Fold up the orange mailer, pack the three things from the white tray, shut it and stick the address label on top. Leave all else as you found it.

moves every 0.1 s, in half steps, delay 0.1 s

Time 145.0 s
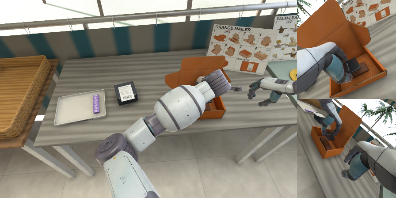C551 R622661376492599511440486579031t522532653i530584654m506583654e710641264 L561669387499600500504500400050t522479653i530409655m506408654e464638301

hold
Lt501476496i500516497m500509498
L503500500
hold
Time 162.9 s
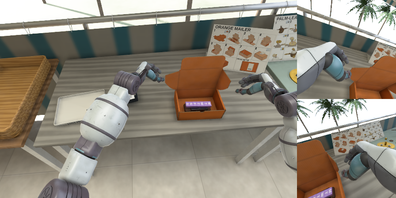C551 R602649387449571550563491577031t522532653i530584654m506583654e645682251 L506648408573564525532500405031t521468653i530417654m506416654e430636265

R480494507500530520500e468504511
R482494509499528518500e472502513
R489494506500516510500e483500510
R496498501500506503500e494500505
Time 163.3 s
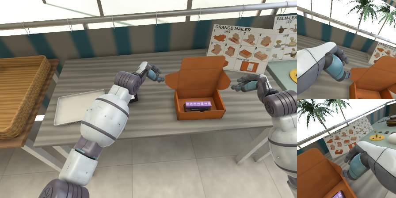C551 R599647389451564559577500564031t522532653i530584654m506583654e640682254 L506648408573564525533500405031t521468653i530417654m506416654e430636265

hold
hold
R491506514500500500500e515494516 L516504505
R479508528500502500500e526488535 L532508509500502500500
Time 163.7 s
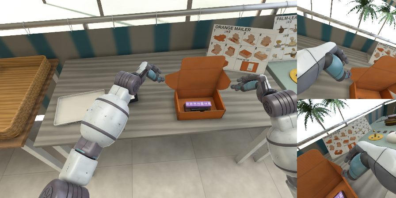C551 R598648390451564559577500564031t522532653i530584654m506583654e641682255 L508649408573564525533500405031t521468653i530417654m506416654e431636265

R476508535500504500500e528484544 L539510508
R478508534500506500500e524482542 L539510508500502500500
R477508532e505488536 L538508507500504500500
R477508530500504500500e485494526 L535506506
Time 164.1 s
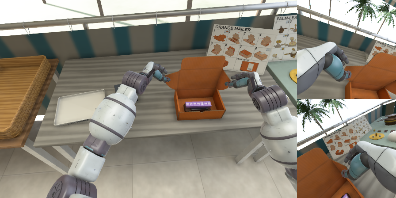C551 R593649398453564561579500561031t522532653i530584654m506583654e645679264 L516651410573564523530500405031t521468653i530417654m506416654e435639269

R486506518e484498515 L521504504
R495500506
L500500500
Rt500502500i500499500 Lt500499500i500501500m500501500
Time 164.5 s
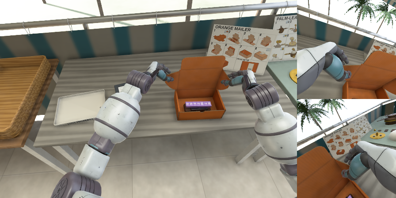C551 R591650400454564561580500560031t522532653i530584654m506583654e643679266 L519651410573564523530500405031t521468653i530417654m506416654e437640270

Rt500505500i500496500m500496500 Lt500496500i500504500m500505500
hold
Rt500504500i500496500m500496500 Lt500496500i500504500m500505500
Rt500503500i500496500m500496500 Lt500497500i500504500m500505500
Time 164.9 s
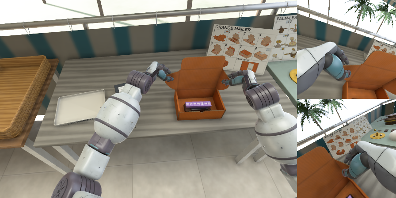C551 R591650400454564561580500560022t522537653i530580654m506579654e643679266 L519651410573564523530500405022t521464653i530421654m506421654e437640270

Rt499503500i500496500m500496500 Lt500497500i500504500m500505500
Rt499503500i500496500m500496500 Lt500497500i500504500m500505500
Rt500504500i500496500m500496500 Lt500497500i500504500m500505500
Rt500504500i500495500m500496500 Lt500497500i500504500m500505500
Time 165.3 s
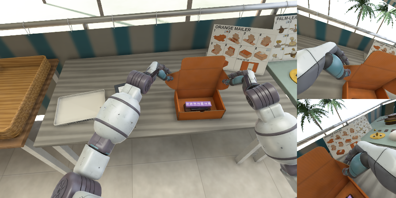C551 R591650400454564561580500560013t521541653i530574655m506574654e643679266 L519651410573564523530500405013t522460653i530426654m506428654e437640270

Rt500504500i500495500m500496500 Lt500497500i500505500m500505500
Rt500504500i500495500m500496500 Lt500496500i500505500m500505500
Rt500504500i500495500m500496500 Li500505500m500505500
Rt500504500i500495500m500496500 Lt500499500i500505500m500500499
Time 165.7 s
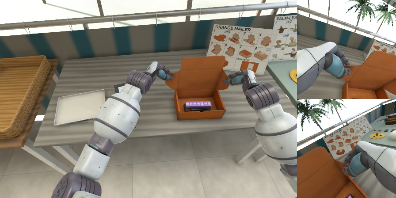C551 R591650400454564561580500560003t522545653i530569655m506569654e643679266 L519651410573564523530500405004t522457653i530432655m506433655e437640270

Rt500499500i500500499m500496500 Lt500494498i500504498m500503498
Rt500506498i500495498m500499500 Lt502480493i500511495m501507497
Rt502521492i499485494m500496497 Lt504468486i499518490m501512494
Rt504533486i499477490m500492495 Lt504466484i499519490m501513493
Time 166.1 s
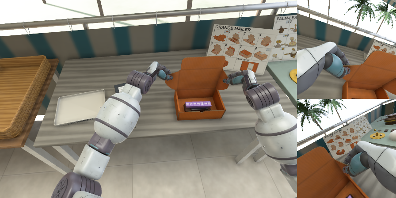C551 R591650400454564561580500560000t522548653i530568655m506566654e643679266 L519651410573564523530500405000t521454652i528437653m506434654e437640270

Rt504535484i499474488m500491495 Lm501514493
Rm501491495
Lt505468485
hold
hold
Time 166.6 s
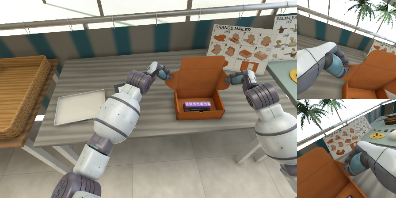C551 R592650400454564562580500559000t522549652i530567655m507566653e643679266 L519651410573564523530500405000t522453652i530437653m506434654e437640270

R498500497500510500500e502498509 L504500495500486500500
R495500496500518500500t503526489i499480491m500493496e500494517 L504500489500472500500
R486500495500512500500t501509497i500493498m500497499e499496516 L506500488500466500500
R479500496500500500500t501500500i501501500m500499500 L507500490500464500500e541548484
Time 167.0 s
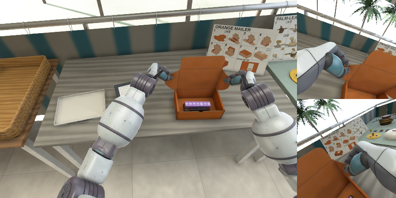C551 R590650400460564566585500552000t521549652i528568655m507566653e642678268 L519651409568564534545500411000t522453652i531437653m506434654e441646267

R473502498499492498500t501499500i501501500m500501500 L507500490500464500500
R472502499499488498500i500500499 L507500490500464500500
R480502500t499501499i500499499m500502500 L507500490500464500500
Rt498499499i501500499m500504500 L509500488500462500500
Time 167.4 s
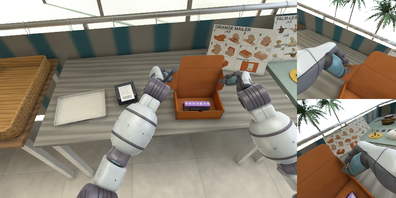C551 R586650399457564563582499557004t523545653i529573655m507567653e642678269 L520651407557565550566500425000t522453652i531437653m506434654e452656265

Rt498497499i501502499m500505500 L512500486502462499500
Rt497496500m500505501 L514500482502464499500e566538501
Rt498496500m499504501 L516500481500464500500e565532506
Rt499498500i500500499 L517500480500466500500
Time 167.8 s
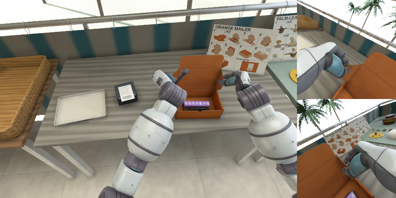C551 R585650399456564563582500557013t521541653i530575655m506573654e642678269 L521651404542564564583500445000t522453652i531437653m506434654e465665265

Rt500500501 L522500479500476500500
L528500477500486500500t504475490i498514493m500511494
Rt501501500i500499500 L532500479500496500500t501491497i499505498m500504498
Rt501503499i500499500m500499500 L537500482500504500500t500501500i501500500m500499500
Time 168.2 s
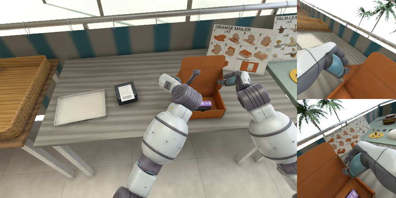C551 R585650399457565563582500557015t521540654i530577654m506574654e642678269 L526651400535564568589500455000t522453652i529436653m506434654e474669265

Rt501507498i500496499m500498500 L540500490499510498500i501500500e505502504
Rt500508498i500493498m500498499 L540500497499512498500t500501500i501501500m500498501e499498506
Ri500491497 L526500501500510500500i501501499m500498501
Rt499504499i500492498 L513502500t499501499i501500498m500496500
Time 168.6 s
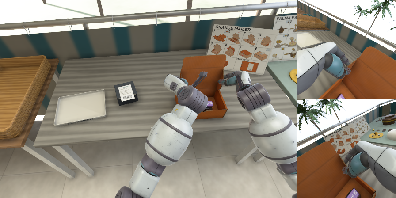C551 R586650399457564563582500557011t522544653i530580655m506572653e642678269 L533651398539564566586500449005t523457653i531431655m506432655e474669265

Rt499503499i500492498 L504502499t498501499
Lt498501499
hold
Rt499505498i500489497m500499500 Lt499503501i499496501m500504500
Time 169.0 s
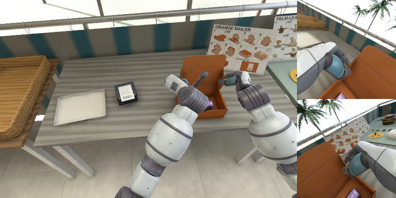C551 R585650399457564563582500557011t522544652i530580655m506572653e642678269 L533651398540564566586500448009t522459652i531430653m506429654e474669265

Rt499506498i500488497 Lt499503501
Li499496501m500505500
Lt500499500i499499500m499500500
Rm500499500 Lt501494499i500503499m500500499
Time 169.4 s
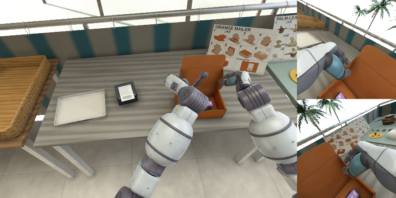C551 R585650399457564563582500557009t521545652i530578655m506571653e642678269 L533651398540564566586500448012t521461653i530425654m506433655e474669265

Lt501490497i500506498m500501498
Rt500505499 Lt501490497i500507498m500502498
Lm500502499
hold
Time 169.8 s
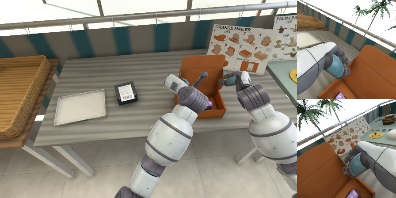C551 R585650399457565563582500557008t521545652i530578655m506570653e642678269 L533651398540564566586500448004t522454651i530426654m506434653e474669265

hold
R500508490504498502500i500490497 L506506491503500500500
R505520476510496500500 L509518476508502501500
R508528464513496500500 L514528462513502500500t500496499i500506498
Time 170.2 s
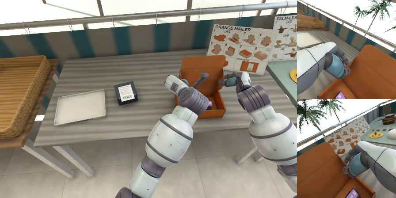C551 R586651397456562565582498557007t521546652i530577654m506570653e644679265 L534652396539562568586502449004t522454651i530426654m506434653e474670262

R506532461516496501500e538512431 L514532459514502499500e492520439
R505536464518494501500 L515536464516504501500e488516437
R503540468520492500500 L512540466520506503500e486514431
R504544469523492500500 L510546467524506502500m500501500e485514424
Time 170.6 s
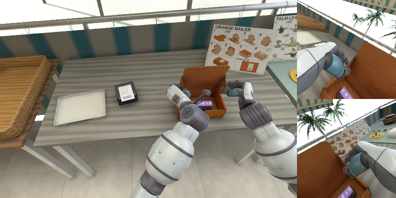C551 R588658389454553571580490559007t521546652i530575654m506570653e652681249 L535658388539553575585509449005t523455651i530425654m506434653e472674248

R504546472526492501500i499493498 L506548471527508502500
R505548476527492500500 L502550473527510502500
R506548478527492500500 L498552477527510502500
R507540482520494500500i500493498 L498544484520508503500
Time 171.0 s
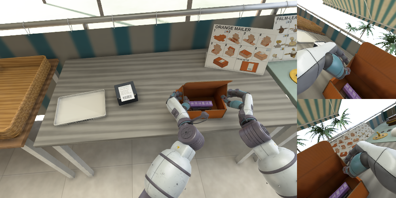C551 R589666384451538578577478560006t521545652i530574654m506570653e654682232 L534666382542538582583521448005t523455651i530425654m506434653e471676231

R504522492510496500500t500506498i500492498m500499500 L501524492510506503500i500508498
Rt500507498
Lm500502499
Lt499495499
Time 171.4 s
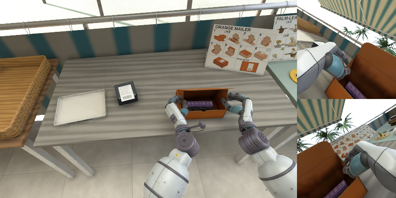C551 R590668383450534579577475559007t521545652i530574654m506569653e653682228 L534669381543534583581525447004t523455651i530426654m506434653e471677228

Lt499498499i500504499m500501499
Lt500500499i499500500m500499500
Lt500501500i500499500
hold
Lt500501500i500499500m500498500
Lt500502500i500499500
Lt500505500i500495500m500494500
Lt499506501i500494500m500491501
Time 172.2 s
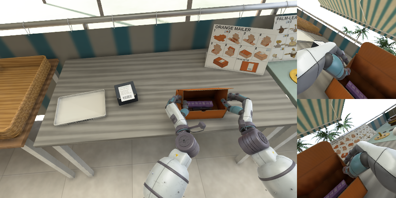C551 R590668383450534579577476559006t522545652i530574654m506569653e653683228 L535669381544535583581525447012t523458651i530422654m506431653e471677228

Lt499505501i500493500m500489501
Lt499504501i500497500
Li500501500
Li500503501
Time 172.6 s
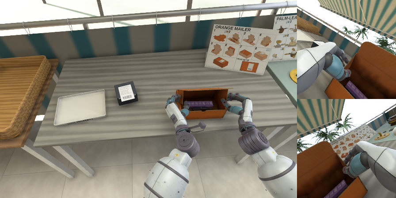C551 R590668383450534579577476559006t522545652i530574654m506569653e653683228 L535669381544535583581525447025t521464652i530416654m506420654e471677228

L497498490t500501501i500503501
L493496468i500502500e484494475
L488494457499502498500e472488466
R497502500 L483494460495504496500e463482470
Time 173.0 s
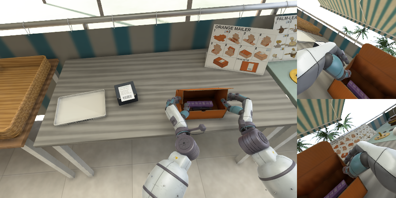C551 R590668383450534579577476559006t522545653i530574654m506569653e653683228 L533668375544535583581524446025t521465653i530420655m506420654e467675223

L477494480489508496500t500503500i500496500m500496500e446472491
Rt498507498 L474496499484516492500t500507500i500493500m500493500e422458519
L471496514479520488500t500510500i500490500m500490500e404442539
L468496524476522488500t500511500i500490500m500489500
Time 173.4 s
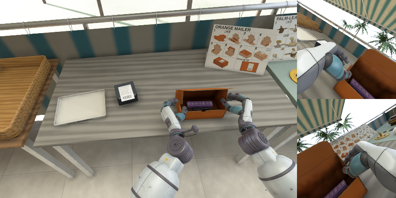C551 R589668383450534579577476559006t521545653i530574654m506569653e653683228 L529668374554541573576513436038t521471653i530413654m506413654e452667226

L468494527473524488500t500511500i500489500m500489500
L468496527473524488500t500511500i500490500m500490500
R500502500 L466496528473524488500t500511500i500489500m500490500
L468496527473524488500t500510500i500491500m500491500
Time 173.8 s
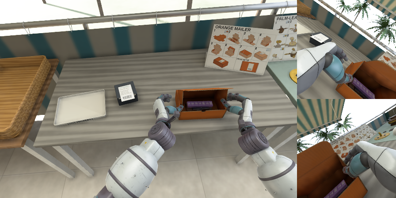C551 R589668383450534579577476559006t521545653i530574654m506569653e653683228 L523667379570546554564493424066t521485654i530399655m505399654e432649238

L468496527473524488500
L469496528473526488500
L471498532474524489500e445392564
L478500534474522489500e463406568
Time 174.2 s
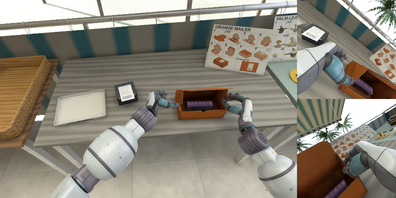C551 R589668383450534579577476559006t521545653i530574654m506569653e653682228 L517667384582547532548472417078t521491654i530393655m505393654e419627250

L487502540474522489500
L495504546476522488500
L502504553476522488500
L512506556474524489500
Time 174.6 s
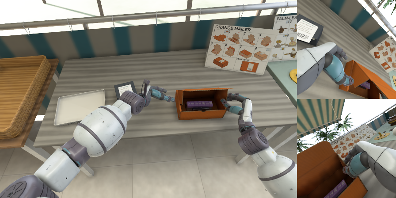C551 R589668383450535579577476559006t521545653i530574654m506569653e653682228 L516667392590543509531453417078t521491654i530393655m505393654e418617265

L518506557473524488500
L522508556475524486500
L522506553476522488500e564514585
L523504550477522490500e566508585
